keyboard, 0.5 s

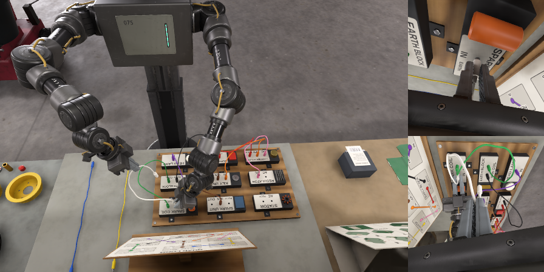R -233 726 433, 35 93 12, -32 0 95, 2. L -108 959 399, -47 88 -7, 15 0 -99, 11. Base. Camera 1032, 0 79 62, 100 0 0

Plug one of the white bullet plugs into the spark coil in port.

R> x2 L> f8 x11
